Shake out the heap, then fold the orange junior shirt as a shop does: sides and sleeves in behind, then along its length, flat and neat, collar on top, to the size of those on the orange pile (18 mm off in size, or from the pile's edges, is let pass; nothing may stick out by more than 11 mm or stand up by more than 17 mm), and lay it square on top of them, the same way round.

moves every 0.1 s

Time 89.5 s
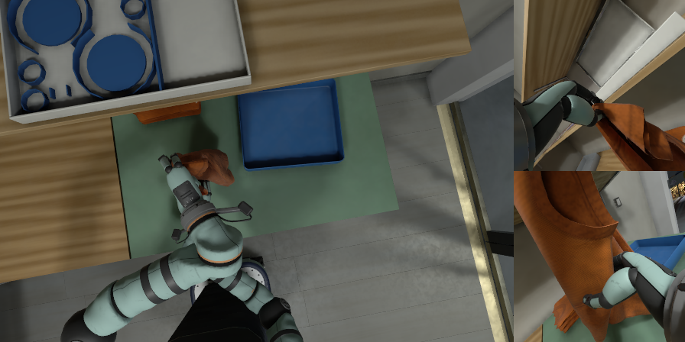C583 R451749270440524576578500562037t513515604i517564605m503565605e514757176 L461669274463577552544564437000t513459602i518452606m503455603e425663194

R500497494t500501500i500499500m500498500
Rt500504500i500497500m500498500
R500498498t500507499i500494499m500496500
Rt501508498i500494499
Rt500504499i500497500
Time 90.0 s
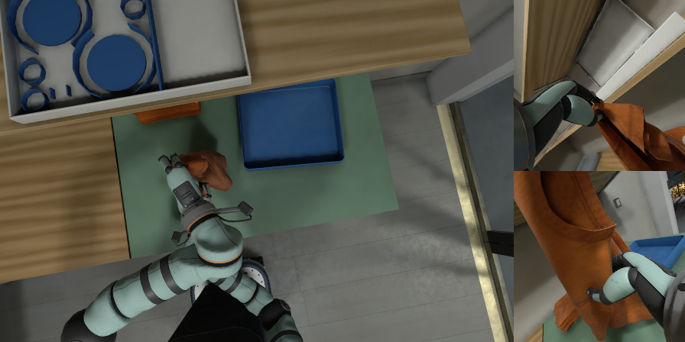C583 R451749269440524576578500562017t513528603i517554604m503559605e514757175 L461669274463577552544564437000t513459602i518452606m503455603e425663194

Rt500499500m500498500
Rt499497501
Rt499497501i500501500
Rt500497501m500501500
Rt500495501i500503501m500502501
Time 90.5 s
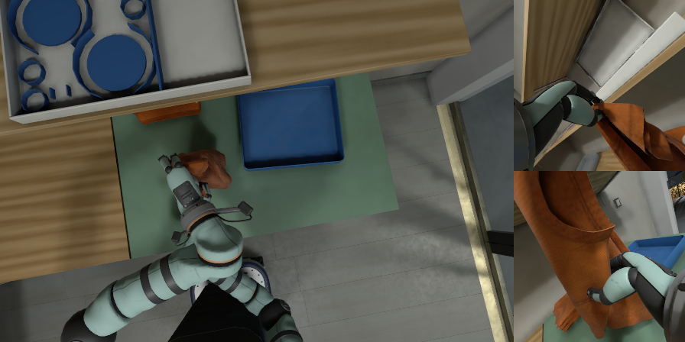C583 R451749269440524576578500562018t513526603i517555604m504557605e514757175 L461669274463577552544564437000t513459602i518452606m503455603e425663194

Rt500493501i500505501m500503501
Rt500493501m500503501
Rm500502500
Rt500498500
Rt500502500i500498500m500498500
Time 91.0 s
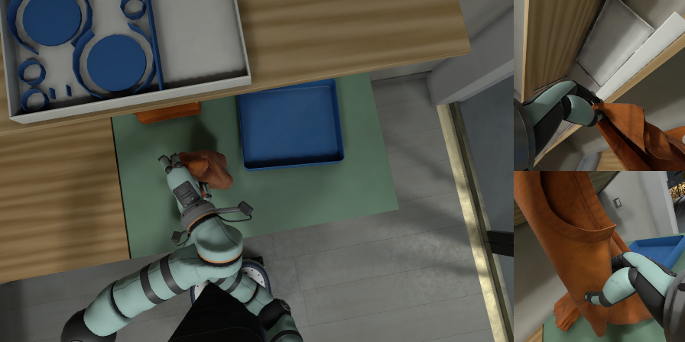C583 R451749269440524576578500562030t513518604i517560605m503560605e514757175 L461669274463577552544564437000t513459602i518452606m503455603e425663194

hold
hold
Rt500510498i500494499m500497499
Rt500502500i500498500m500497500
Rt500506499i500495499m500497499
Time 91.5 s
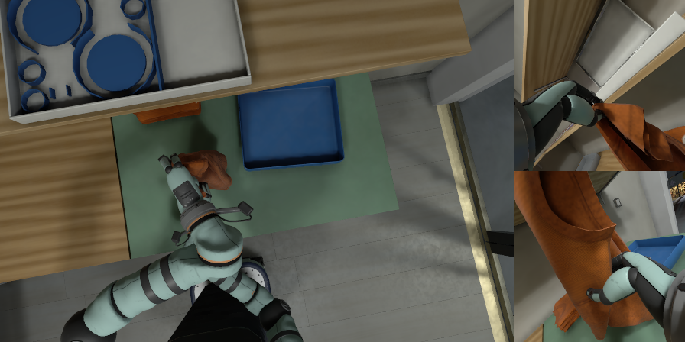C583 R451749269440524576578500562019t513525604i517555605m504556605e514757175 L461669274463577552544564437000t513459602i518452606m503455603e425663194

Rt501513496i500491497m500494498
Rt502519494i500487496m500493498
Rt503524489i499484494m500491497
Rt502517492m500493498
Rt503521489i499484493m500493497
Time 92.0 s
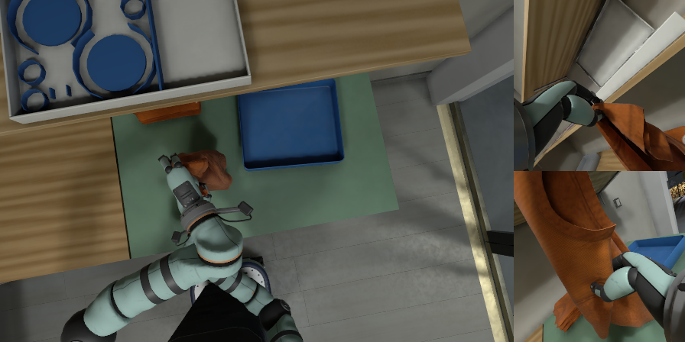C583 R451749269440524576578500562000t513536601i516549603m503548602e514757175 L461669274463577552544564437000t513459602i518452606m503455603e425663194

Rt503520490
Rt504523488i501481492m501493498
Rt505523487i502479491m501493498
Rt505524486i502478490m501492497
Rt504525485i500477489m500492497
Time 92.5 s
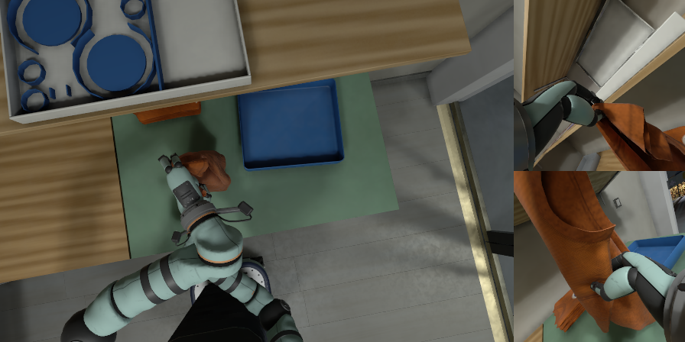C583 R451749269440524576578500562000t513537601i518548604m504545603e514757175 L461669274463577552544564437000t513459602i518452606m503455603e425663194

Ri498478489m500492497
Rt504526485
Ri499477488m500492496
Rt505527484m500491496
hold
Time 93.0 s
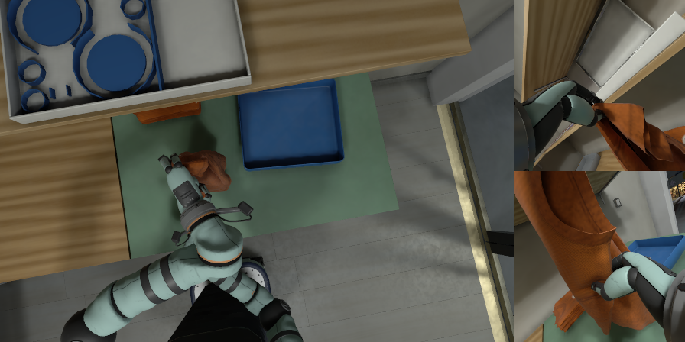C583 R451749269440524576578500562000t512537602i518546604m503544603e514757175 L461669274463577552544564437000t513459602i518452606m503455603e425663194

hold
hold
hold
hold
Ri498478488
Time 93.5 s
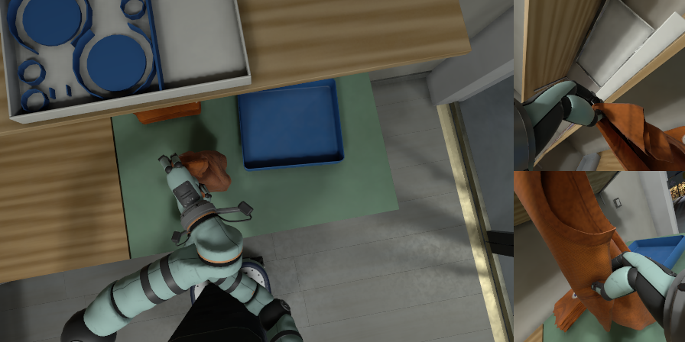C583 R452749269440524576578500562000t512537602i518546604m503544604e514757175 L461669274463577552544564437000t513459602i518452606m503455603e425663194

hold
hold
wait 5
Rt505527483
hold
R503497498499500499500 L496499498
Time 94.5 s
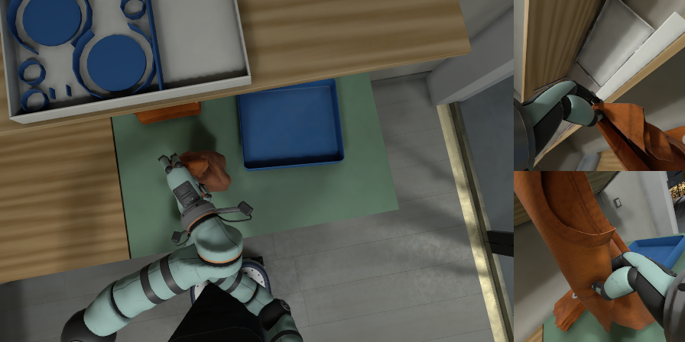C583 R452749269440524576578500562000t512537602i518546604m503544604e514757175 L460669274463577552544564437000t513459602i518452606m503455603e425663194

R507494496498500497500 L492500499
R512491494497499495500 L486501499499499499500
R517488492495497493500e514502501 L481503500
R521484491494496491500e516502502 L477505500499500499500
R524481490493496490500e515500503 L473507500498500499500e473501502
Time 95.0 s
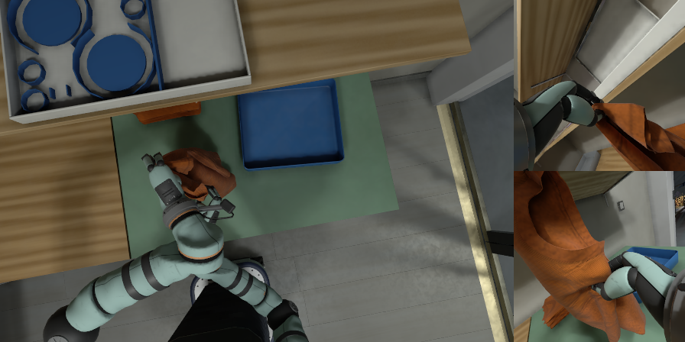C583 R461744265440539570575496566000t512538602i518546604m503544604e519758175 L451672275464578551545562436000t513459602i518452606m503455603e417664196

R524480490492496489500e518497511 L472508500498500499500
R523479491492496489500e520492518 L473509500498500498500
R521480493492496488500e516490520 L475510500
R518479495492496488500e510488520 L477510500498499499500
R515479496492496489500t506527484e505487521 L479511500498499499500
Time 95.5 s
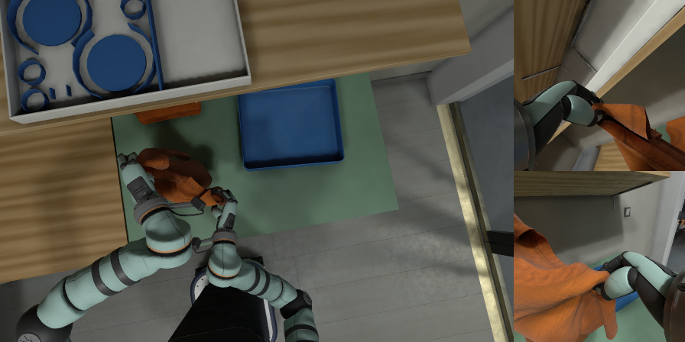C583 R473734261446562558568491573000t512538602i518545604m503544604e528755183 L437678276466581548547559434000t513459602i518452606m503455603e403666196

R513478497492496489500e501485521 L480511499498500498500
R510478499494496488500m501491495e498485520 L481512498498500498500
R508478500497495487500i498478488m501490495e496486517 L482514498498501499500
R508478500498495486500e495487515 L482516499498501499500
R508477500499495487500e494486515 L482517498497501498500
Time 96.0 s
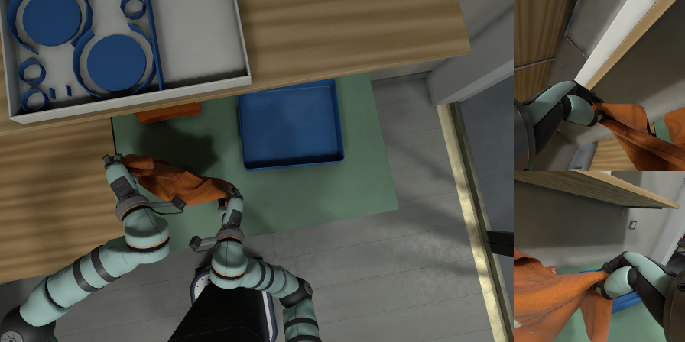C583 R479722261459578548558482580000t512538602i518546605m504544604e528747192 L427687276469584545547555431000t513459602i518452606m503455603e393671195

R507477501499495487500t506527483e494486515 L483518498497501498500
R506476501499495486500e493485515 L484520498498501498500
R505476501499494487500e492484515 L486521498498501498500
R504476500499494487500e492484514 L488520498497501498500
R503477500499495487500e491483513 L490520499497501499500
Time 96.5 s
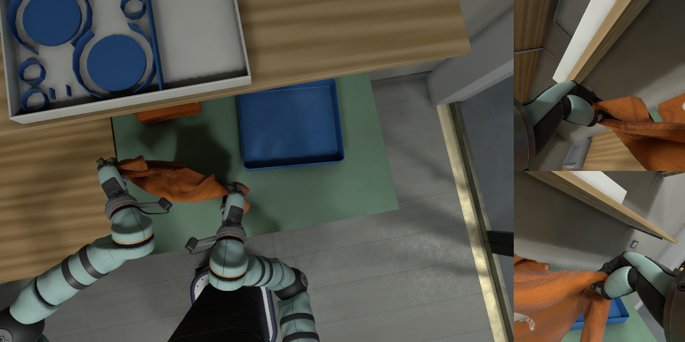C583 R482710262475587542542471586000t512538602i518545605m504544604e523739200 L419699276473587541548550428000t513459602i518452606m503455603e384676193

R502477500499495487500e490482513 L493520498498501499500
R501477499501494488500e495484512 L496520498498501497500
R500477498503492489500e503485512 L498520498499502495500
R499477498505491491500e507486510 L500518497500502493500
R499478499506490493500e510487509 L501519495500501493500
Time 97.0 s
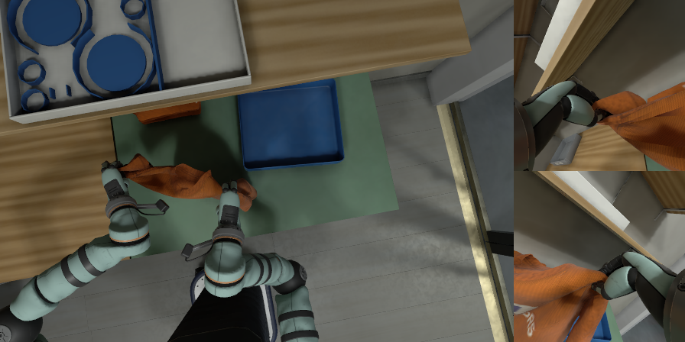C583 R483699262488589543523460589000t512538602i518545605m504544604e521731206 L417712275481590540550544425000t513459602i518452606m503455603e380682191

R498478499507489493500i498478488 L501519494500501492500
R497478499507489493500 L503519493500502492500
R495478500507490493500t506528483 L503518492501502492500
R494478500507490493500 L503519491501501492500
R494479499506490494500 L503518491501501493500
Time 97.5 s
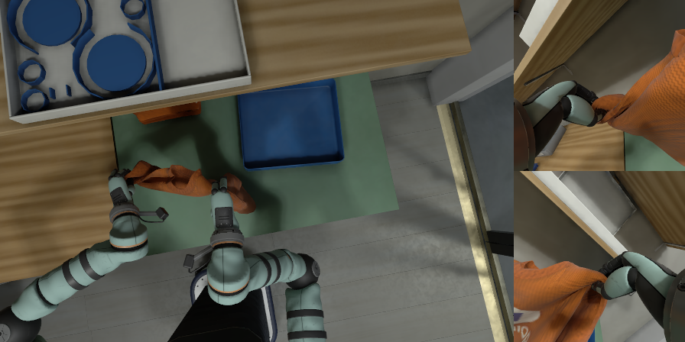C583 R480687263490585552498447585000t512538602i518545605m504545604e528722212 L419723272496591542554537424000t513459602i518452606m503455603e375689189

R494481499505491495500 L504516491500501494500
R495485499505493495500 L504512491500501495500
R496489499504495497500 L503508493500501496500
R498493499502497499500 L502504496
L501500498500500499500
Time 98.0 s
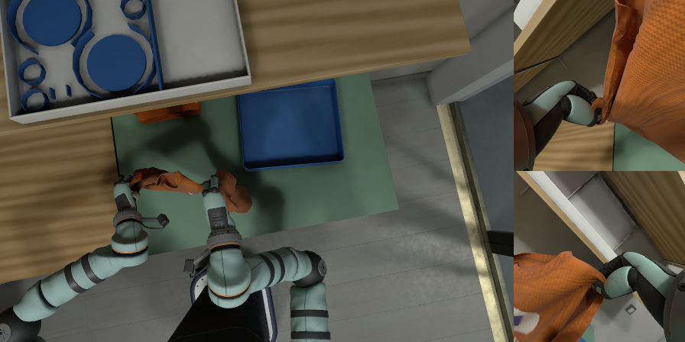C583 R478682264490582557487443581000t511538602i518545605m504545604e531717214 L421729269503591542555533423000t513459602i518452606m503455603e372694187

R500498498500499500500
hold
R501498499
hold
hold
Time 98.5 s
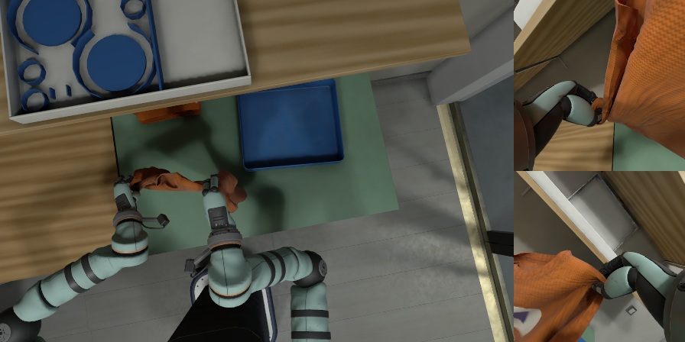C583 R478682264490582556486443581000t511538602i518545605m504545604e532716214 L421729269504591542555533423000t513459602i518452606m503455603e372694187

hold
hold
hold
hold
hold
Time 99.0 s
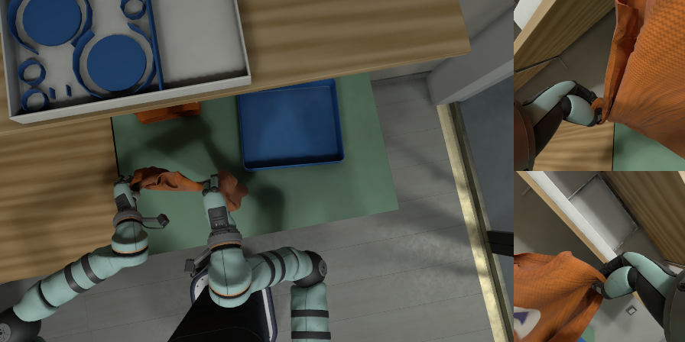C583 R478682264490582556486443581000t511538602i518545605m504545604e532716214 L421729269504591542555533423000t513459602i518452606m503455603e372694187

hold
hold
hold
hold
hold
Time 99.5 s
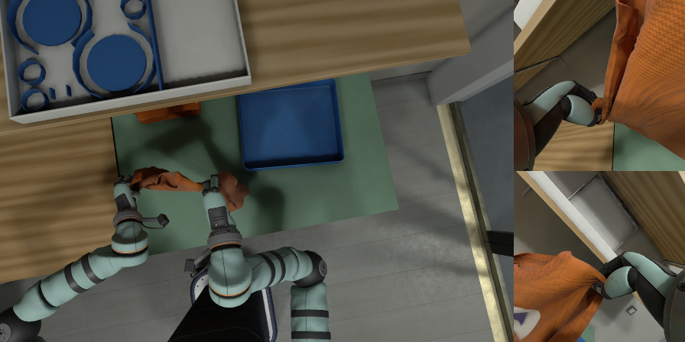C583 R478682264490582556486443581000t511538602i518545605m504545604e532716214 L421729269504591542555533423000t513459602i518452606m503455603e372694187

L502500499
L503501499t503482490i498519491m501505498
L504503498t501499499i499506497m501499500e503499502
L505504498t500510503i499500500m501497502
L507505498t499518503i498492500m501491502
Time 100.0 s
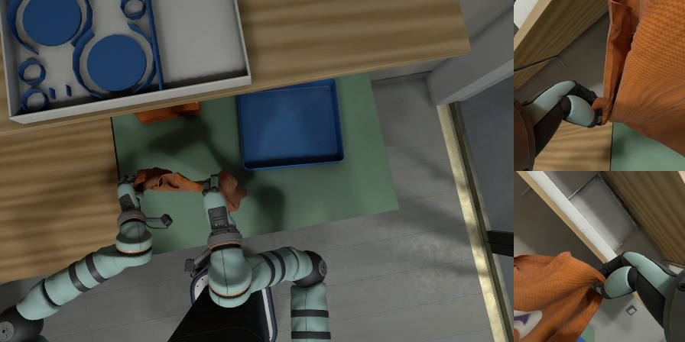C583 R478682264490582556486443581000t511538602i518545605m504545604e532717214 L423731269504591542555533423000t513464603i518451606m503452605e373694188

L507506497t500514503i499497500m500496502
L507506497t500515501i500493500m500493501
L507506497t500503500i500499500m500499500
L507506498t500504499i500494499m500494499
Ri498478488 L506505498t500499500i500499500m500499500
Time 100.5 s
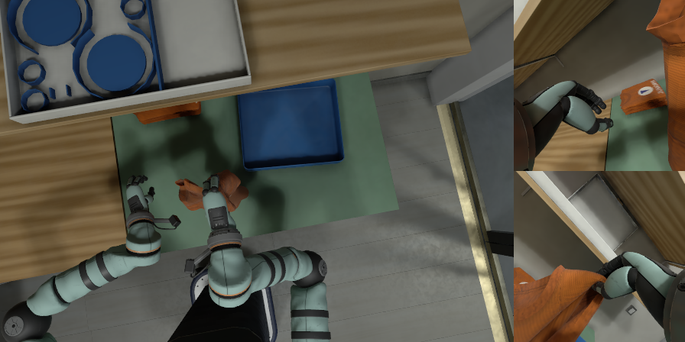C583 R478682264490582556486443581000t511538602i518544605m504545604e532717214 L427735268504591542555533423021t513478604i517445605m504444605e376697189

L504503498t500505500i500494500m500493500
L503502498t500510500i500490500m500490500
Rm500489494 Lt500511500i500489500m500489500
hold
hold
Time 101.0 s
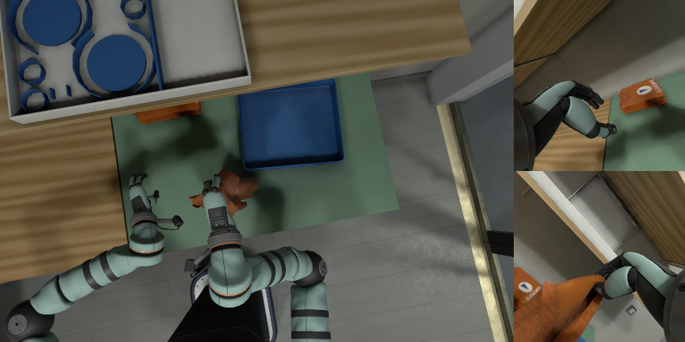C583 R478682264490582556486443581000t510538602i517544605m501544604e532717214 L427737268504591542555533423043t513488605i517433605m503433606e377698189

hold
Rt507528483
hold
hold
hold
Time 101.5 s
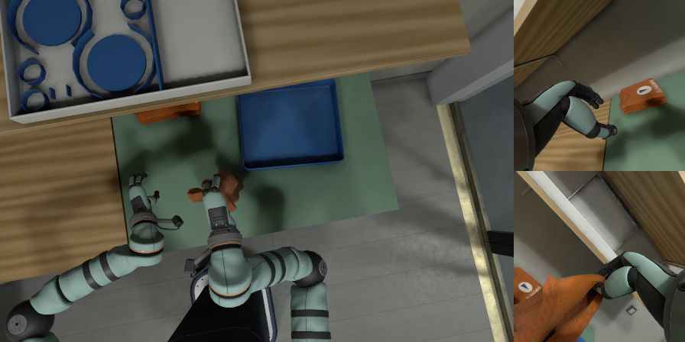C583 R478682264490582556486443581000t510538602i517544605m501544604e532717214 L427737268504591542555533423044t513489605i517433605m503432606e377698189

Rm503489495
hold
R500498498 L500497498500500499500
R499497498t507529482 L497496497501501497500
R498497499i498478487 L494495496501502495500
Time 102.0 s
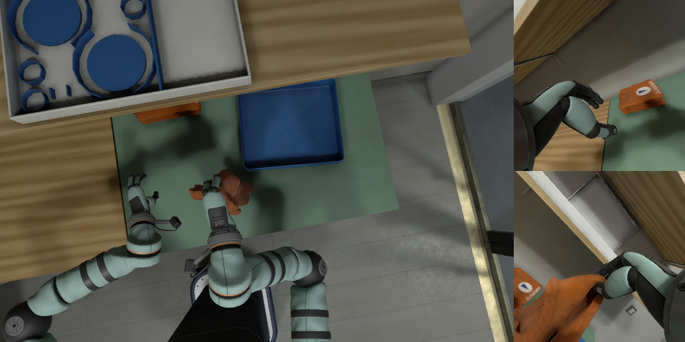C583 R478681264490582556486443581000t510538602i517544605m501544604e531716214 L427736267507590542555532423044t513489605i517433605m503432606e375698189

R497496499 L491493494501503493500
R497495499 L489492493502504490500
R497495499 L487491493502504488500
R497495499 L487492493502504487500
R497495499i497479488 L489493494502505487500
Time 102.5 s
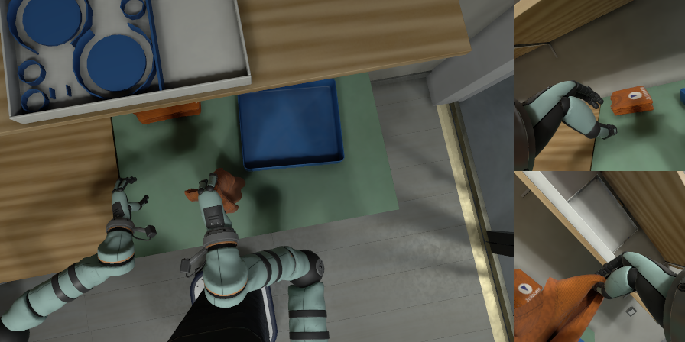C583 R476680264490582556486443581000t510538602i518543604m501544604e530715215 L421732264529585544555523420044t513489605i517432605m503432606e364697181

R498496500e501495502 L491495495502505487500e482499484
R498496500e502495502 L494498496502505487500
R499496499i497479488 L496499497503505487500
R499496499 L497500497503505487500
R498496499 L497502496503505488500
